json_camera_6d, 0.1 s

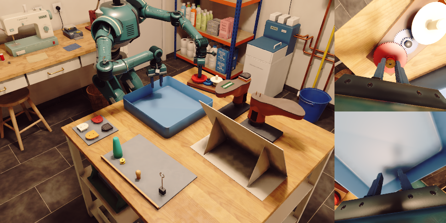R -62 -157 1676, 1 80 60, -94 21 -27, 41. L 211 -248 1844, 0 80 60, -4 60 -80, 26. Base. Camera 985, 0 -80 -60
{"right": {"position": [-0.062, -0.157, 1.676], "rotation": [0.346, 0.557, -0.755, -0.938, 0.210, -0.275], "gripper": 0.041}, "left": {"position": [0.211, -0.248, 1.844], "rotation": [0.999, 0.025, -0.036, -0.044, 0.600, -0.799], "gripper": 0.026}, "base": [0.000, 0.000, 0.000]}

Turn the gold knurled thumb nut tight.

{"right": {"position": [-0.063, -0.157, 1.676], "rotation": [0.346, 0.556, -0.756, -0.938, 0.210, -0.275], "gripper": 0.041}, "left": {"position": [0.211, -0.249, 1.844], "rotation": [0.998, 0.035, -0.050, -0.062, 0.599, -0.798], "gripper": 0.038}, "base": [0.000, 0.000, 0.000]}
